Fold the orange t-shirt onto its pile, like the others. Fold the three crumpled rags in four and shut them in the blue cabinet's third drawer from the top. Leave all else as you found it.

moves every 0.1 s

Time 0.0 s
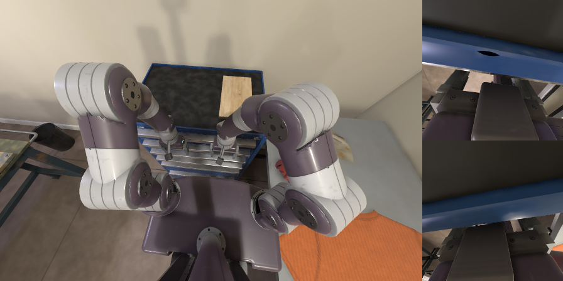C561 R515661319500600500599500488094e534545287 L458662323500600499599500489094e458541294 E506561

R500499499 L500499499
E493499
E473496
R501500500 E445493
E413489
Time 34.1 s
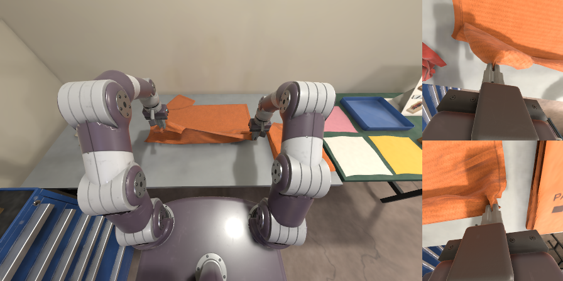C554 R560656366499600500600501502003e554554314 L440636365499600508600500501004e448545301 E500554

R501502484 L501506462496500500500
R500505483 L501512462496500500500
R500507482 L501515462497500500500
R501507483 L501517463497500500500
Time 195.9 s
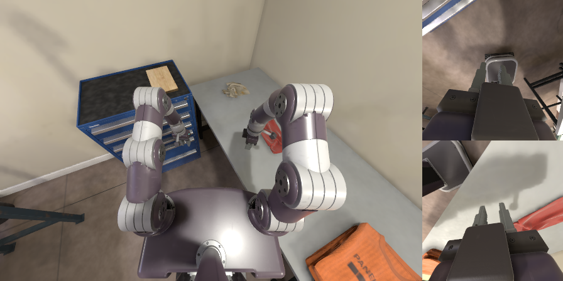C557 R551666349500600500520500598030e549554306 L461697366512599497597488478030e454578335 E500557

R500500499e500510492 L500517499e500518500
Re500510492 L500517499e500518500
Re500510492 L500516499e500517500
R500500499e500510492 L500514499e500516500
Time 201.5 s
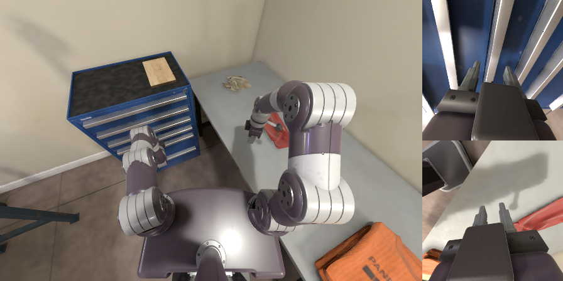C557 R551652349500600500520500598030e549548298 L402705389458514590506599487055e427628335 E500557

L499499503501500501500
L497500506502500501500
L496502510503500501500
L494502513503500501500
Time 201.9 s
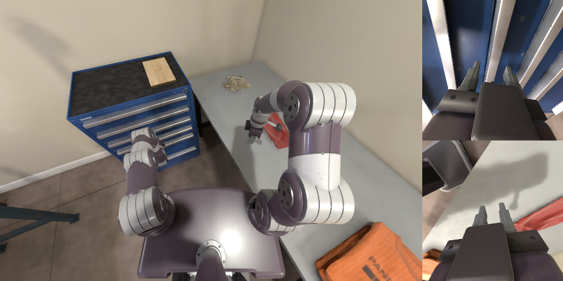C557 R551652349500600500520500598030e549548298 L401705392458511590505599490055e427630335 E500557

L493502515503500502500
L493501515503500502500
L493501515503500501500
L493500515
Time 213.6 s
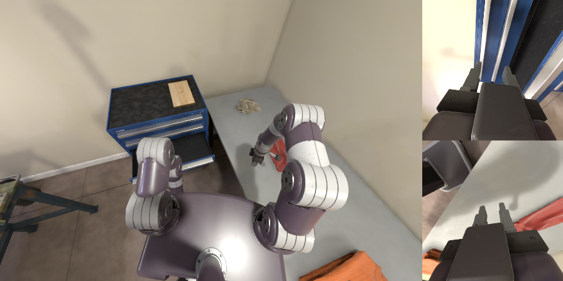C555 R569691339500600500536500593030e563571310 L445703345474503596501600497050e462637312 E509555

E637464
E653459
E661457
E660457
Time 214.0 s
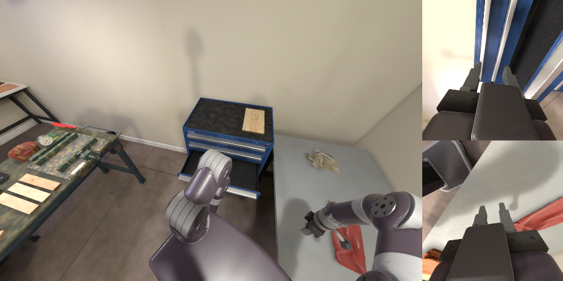C545 R618694278500600499583500556030e597574258 L519706354534503594499600497050e515640318 E544545

E650460
E631465
E604472
E571481
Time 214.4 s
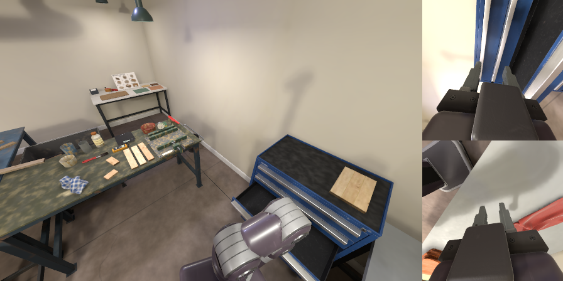C536 R625698203500600499600500500030e596577199 L585709322580503559498600498050e561643294 E578536

hold
hold
hold
hold
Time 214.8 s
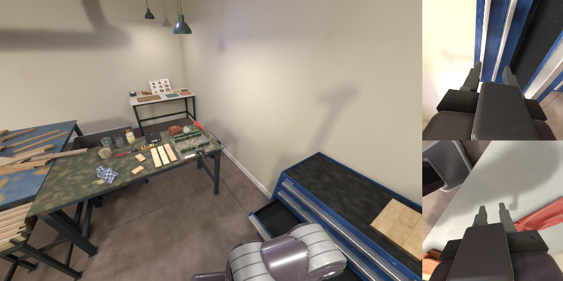C534 R620698187500600499599500487030e591578186 L597710309588503548497600499050e570644285 E586534

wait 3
E495502
E477506
E450513
E418522
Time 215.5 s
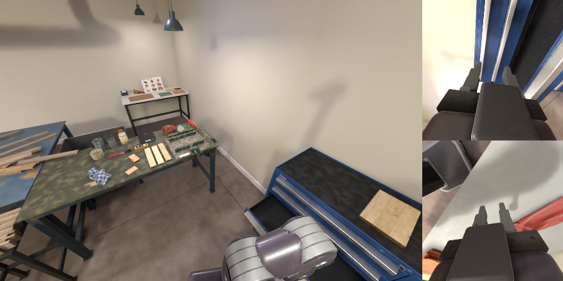C536 R623698196500600499600500494030e594578193 L590709317584503555498600499050e565644291 E581536

E388530
E363537
E347541
E339543
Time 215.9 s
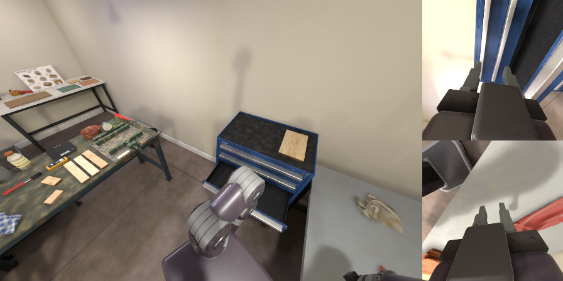C542 R625696253500600499593500537030e601575238 L544707347552503585498600498050e532641313 E556542

E340542
E351540
E370535
E397528
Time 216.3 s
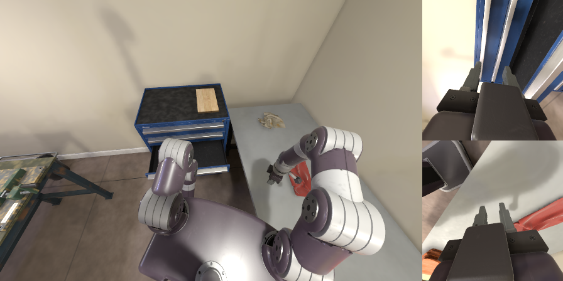C554 R578692332500600500544500590030e569571305 L454703349482503598500600497050e468637315 E514554

E430519
hold
hold
L500499499
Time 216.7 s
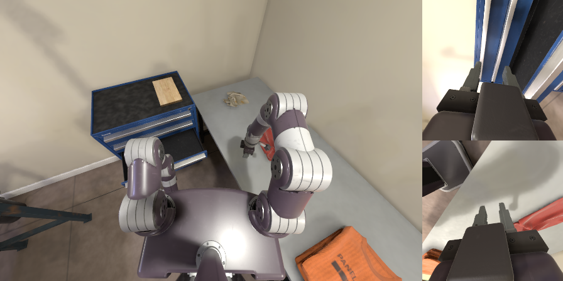C557 R552691349501600500521500598030e550570320 L428702335459503591501600497050e450636306 E500557

hold
hold
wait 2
R503498501500499500500 L496503506499499497497
R506497503500498500504 L492507515496497494500
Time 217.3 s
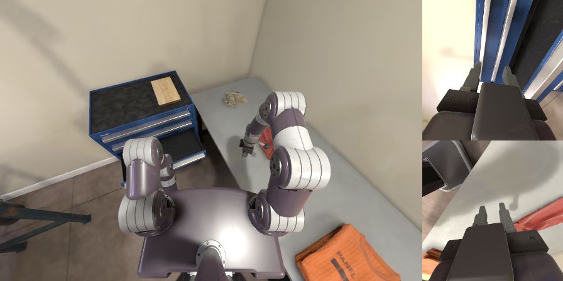C557 R552690349501600500520500598030e550570320 L427703336458504591503600497047e448636306 E500557

R509496506500497500500 L487510523493496491495
R511495508500497500505 L485512529491496488489
R513494509500496500500 L484511529490495486500
R513493509501496500503 L484509528490494486494
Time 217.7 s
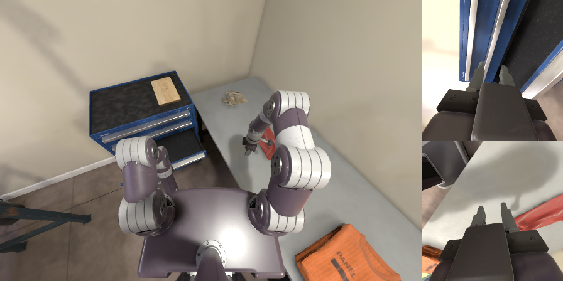C557 R556689353500600499515501599037e553570321 L421708347455521587519597486036e445629312 E500557

R514493509501496500500 L485507525490494486500
R514493509500495500500 L486505521489495486500
R515493510500495500500 L487501518489495485500
R515494510500495500500 L487498515488495485500
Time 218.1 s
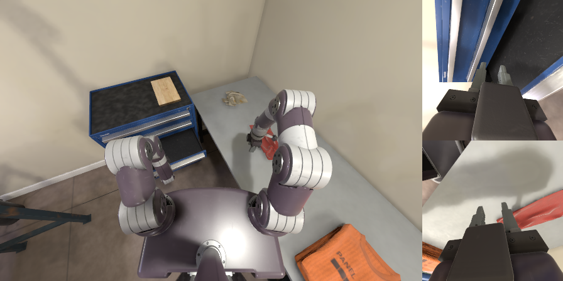C557 R562686357500600500508500600040e557570321 L415710357455543578540588474030e440617317 E500557

R515494510500496500500 L488494512488495486500
R515493509500496500500 L488490510489495486500
R515493509500495500500 L489487506489495486500
R515493511501495500500 L489485502488494486500
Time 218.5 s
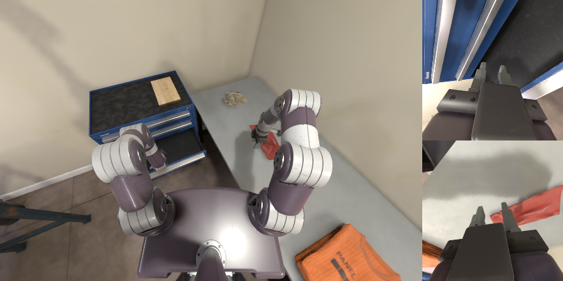C557 R568683361500600500502501600040e560570322 L410707361460564566559573465030e435601318 E500557

R515493511501495499500 L491483497488494486500
R516493510500495499500 L493480491488495487500
R516493510500495500500 L495476485487495488500
R516493510500495500500 L496473481487494488500
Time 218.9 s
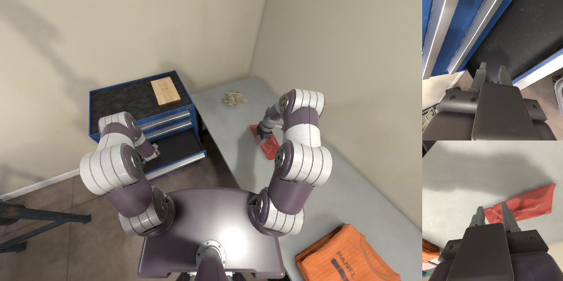C557 R575681366500600500494500600040e564571322 L407699358469581550574553459030e431584314 E500557

R516493511500495500500 L497469478487494487500
R516493511501495500500 L498468475487494487500
R515493510501496500500 L499468472487494489500
R514493510500496499500 L500468472487494490500
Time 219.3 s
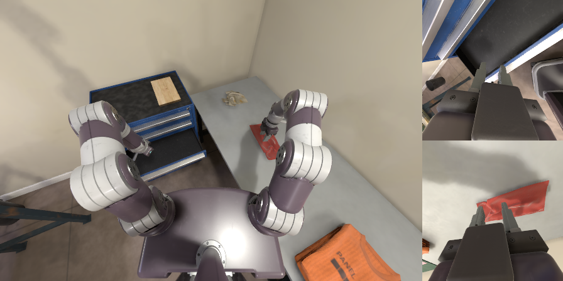C557 R582678371500600500487500599040e567573324 L406686348481593532585532459030e429567306 E500557

R511495507500497499500 L502476477490496492500
R507497505500498500500 L502486483493497495500
R505498503500498500500 L501490485495498497500
R504497502 L501489487495498497500
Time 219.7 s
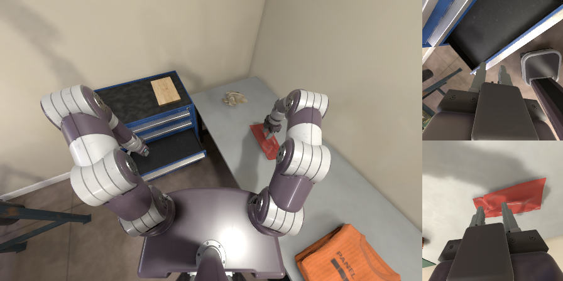C557 R585677374500600499484501599040e569574325 L407678341488597521589520460030e427556306 E500557

R505497502501499500500 L502489486496498497500
R505497502501498500500 L502489485496498497500
R508496504500497500500 L504482476493497496500
R511495507500497500500 L507473464490496494500
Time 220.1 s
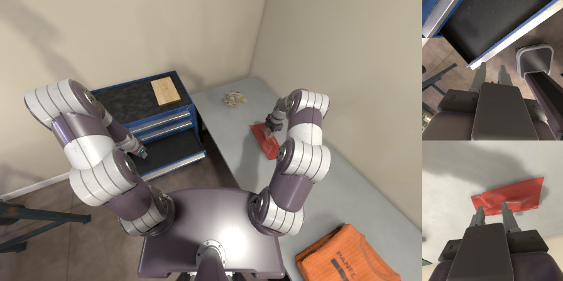C557 R588676375500600500480500598040e570575325 L408672334492599513592512462030e428551302 E500557

R511495507500497500500 L508471463490496493500
R509496505500497500500 L507476469492496494500
R505497503 L505486481494498497500
L501494492497499499500
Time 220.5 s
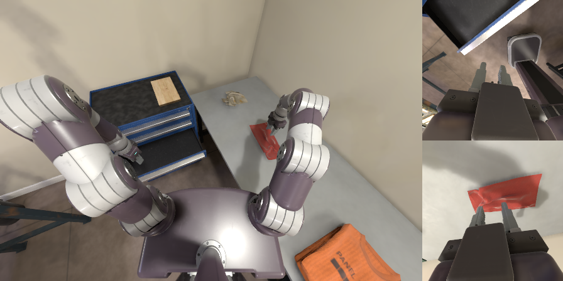C557 R591674378500600500477500597040e572576326 L411662322499600501594501466030e431543293 E500557

L500499498
hold
hold
hold
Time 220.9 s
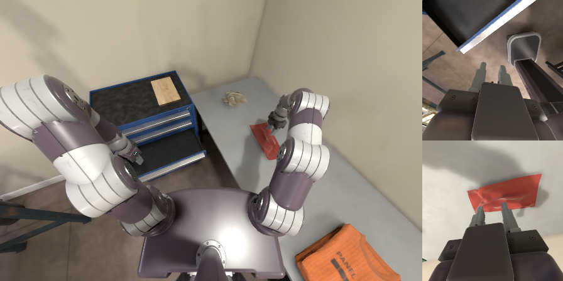C557 R591674378500600500477500597040e572576326 L411662321500600500594500466030e431543293 E500557

hold
L499499499
hold
hold
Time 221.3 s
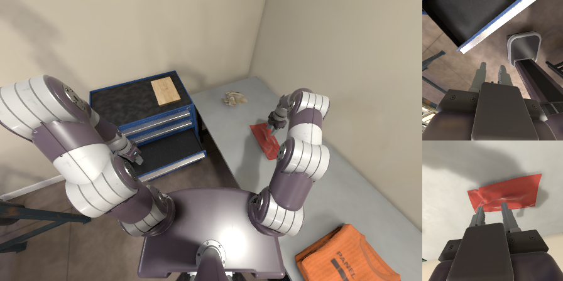C557 R591674378500600500477500597040e572576326 L411662321500600500594500466030e431543293 E500557

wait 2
R501499497 B501500500
R501499496 B502500501
R502499495 B504501502
R502499494 L500500499 B505501502
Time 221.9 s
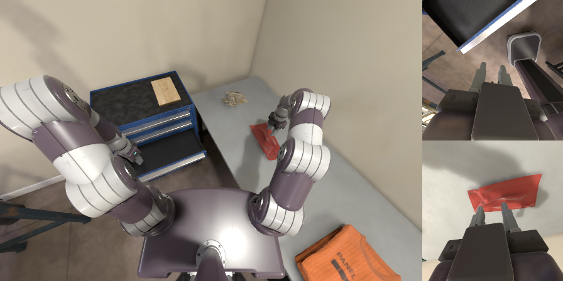C557 R592674377500600500477500597040e572576326 L410662321500600500594501466030e431543293 E500557

R502499492 B506501502
R503499491500501500500 B506501502
R504499489 B507501503
R504499488 B508501503
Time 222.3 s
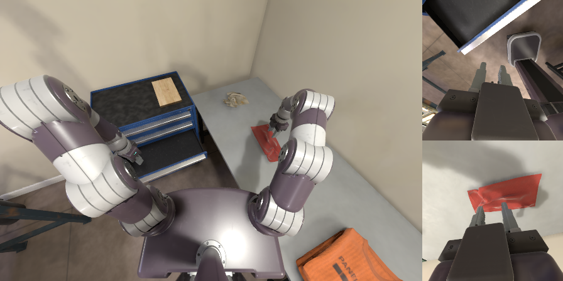C557 R593674374500600500478500597040e573574324 L411662321500600500594500466030e431543293 E500557

R505499487500501500500 B510501504
R505499487 B511501504
R505499486500501500500 B511502504
R505499484 L500499499 B512502505
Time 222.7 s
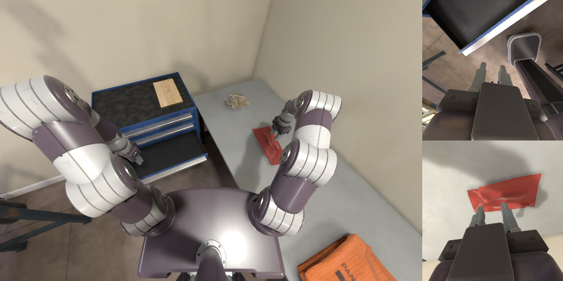C557 R595674369500600500479500598040e574571321 L410662321500600500594500466030e431543293 E500557

R506499482500501500500 B513502505
R506499481 B514502505
R507499482500501500500 B514502505
R507499480500502500500 B514502506
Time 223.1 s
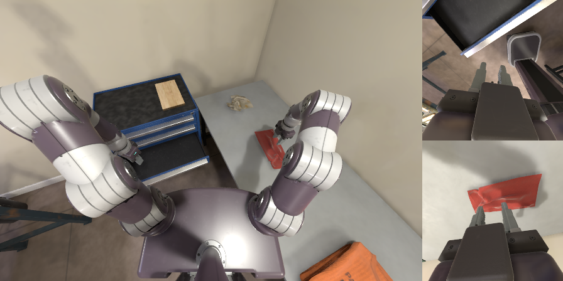C557 R598674362500600500480500598040e575568318 L411662321500600500594501466030e431543294 E500557

R507499479 B515502506
R506499478 B516502506
R506499479500501500500 B516502506
R507499479499502500500 B516503507
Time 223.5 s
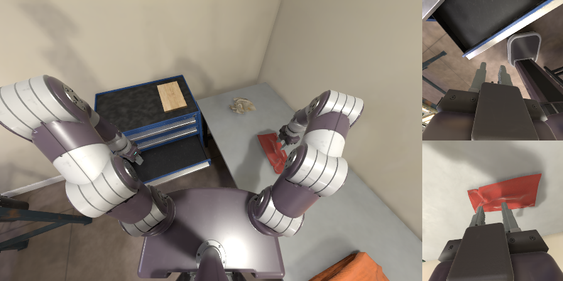C557 R601674353500600501482499598040e577565313 L411662321500600500594500466030e431543293 E500557

R507499477 B517503507
R507499477500501500500 B518502507
R507498477500501500500 B518502507
R507499477500502500500 B517503507
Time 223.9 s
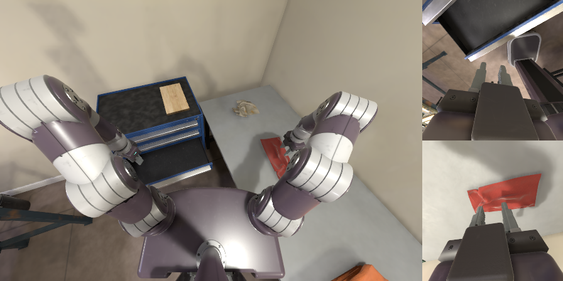C557 R604674343500600500484500599040e580563308 L411662321500600500594500466030e431543293 E500557

R507499477 B517503506
R506499476500501500500 B517502506
R506499476499501500500 B517502507
R507499477499502500500 B517503507
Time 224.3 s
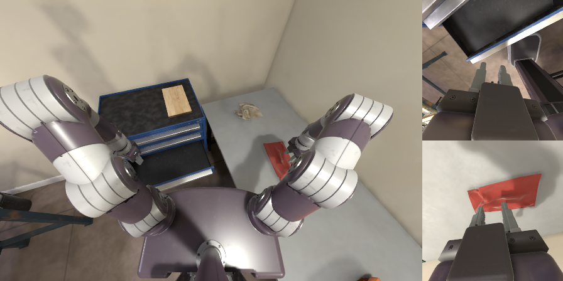C557 R607674334500600501486499599040e581561303 L411662321500600500594500466030e431543293 E500557

R506499477 B518503507
R505499478500502499500 B517502506
R505499479 B516502506
R506499478500501500500 B516502506
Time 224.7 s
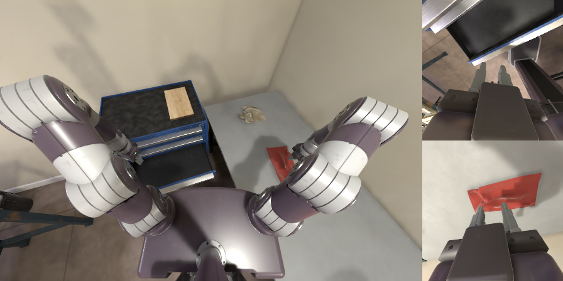C557 R610674325500600500488500599040e583559298 L411662321500600500594500466030e431543293 E500557

R505499478500501500500 B516502506
R505499480 B515502506
R504500481499501500500 B514502506
R504499482 B513502505
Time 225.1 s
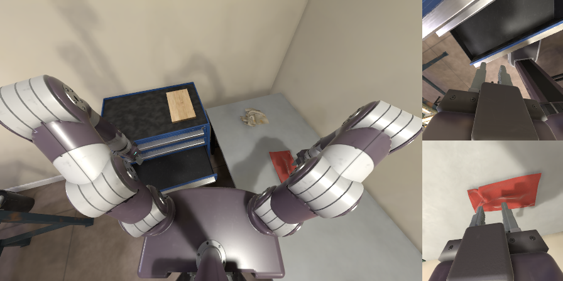C557 R612674317500600500490500599040e584557293 L411662321500600500594500466030e431543293 E500557

R504499482500501500500 B513502505
R504499483500501500500 B512502505
R503499484500502500500 B511502505
R503499486 B510502504
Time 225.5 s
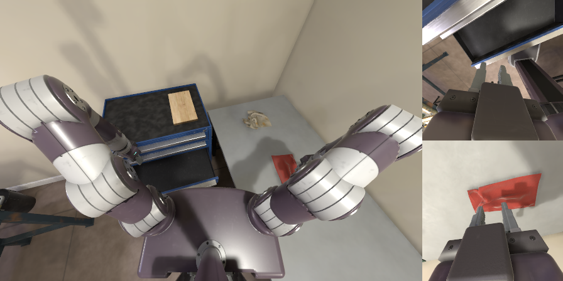C557 R613674310500600500491500600040e586557290 L411662321500600500594500466030e431543293 E500557

R503499487 B510501503
R502499488 B509501503
R502500490 B507501503
R502500491500501500500 B506501503
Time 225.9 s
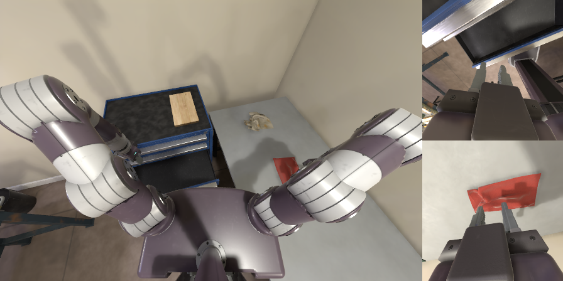C557 R615674305500600500492500600040e586556287 L410662321500600500594501466030e431543293 E500557

R501499491 B506501502
R500499493 B505501502
R500499495 B504500501
R501499497
